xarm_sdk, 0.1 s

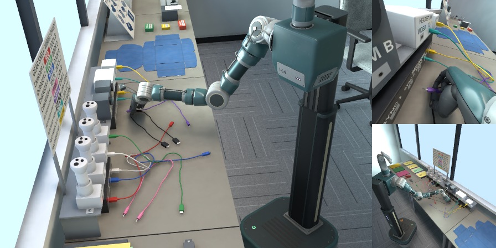R 439 -663 19, 35 -25 -90, -57 -82 0, 1, tips 14 35 106, 19 55 108, 7 46 63, -10 44 55, -23 42 51. Base. Camera 1193 981 1168, -45 -69 -57, -82 57 -5
arm.set_servo_cartesian([438.7, -663.2, 18.7, 179.9, -25.5, -34.7])
arm.set_gripper_position(7)
arm.move_thumb(14.0, 34.5, 106.3)
arm.move_index(18.8, 55.0, 107.8)
arm.move_middle(6.6, 45.6, 62.7)
arm.move_ring(-10.2, 43.5, 55.2)
arm.move_little(-22.6, 42.2, 50.8)
base.move(0.0, 0.0, 0.0)

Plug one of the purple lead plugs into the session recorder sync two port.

arm.set_servo_cartesian([458.7, -672.6, 19.4, 179.9, -28.6, -38.2])
arm.set_gripper_position(5)
arm.move_thumb(15.8, 40.8, 103.3)
arm.move_index(20.3, 46.4, 102.4)
arm.move_middle(6.6, 45.6, 62.8)
arm.move_ring(-10.6, 43.0, 55.7)
arm.move_little(-22.2, 42.2, 51.1)
base.move(-0.1, -0.1, 0.0)
